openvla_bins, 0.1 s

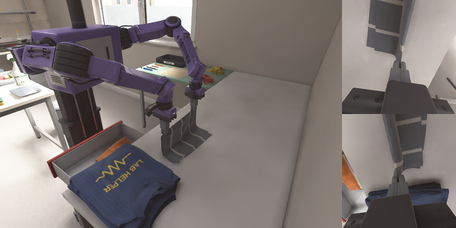R -28 76 863, 0 86 51, 81 30 -50, 3. L 125 -32 1047, 0 86 50, -81 -30 50, 3. Base. Camera 1416, 0 -86 -50

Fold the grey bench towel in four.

122 134 136 128 128 128 5 123 133 135 128 128 128 12 128 128 128
